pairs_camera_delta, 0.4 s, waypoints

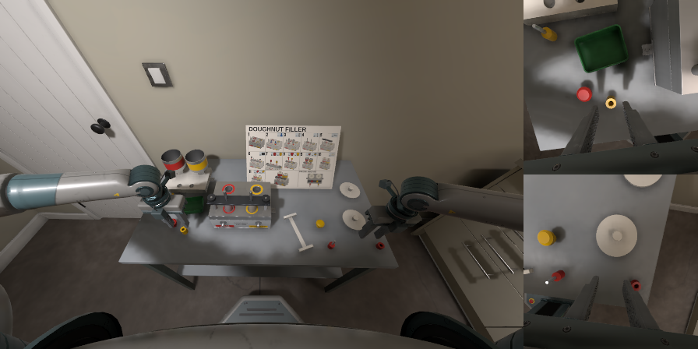R 395 219 637, -1 66 75, 100 2 0, 47. L -317 189 668, 0 66 75, 100 2 -1, 47. Base. Head 0 49. Camera 702, 0 -66 -75

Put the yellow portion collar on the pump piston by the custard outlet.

R: position x=+66 y=+21 z=-2 rotation rx=+0.1 ry=+0.2 rz=-0.1 | L: position x=+0 y=+0 z=+0 | base forward=+0 left=+0 turn_left=+0.0 | head pan=-0.1 tilt=-0.1
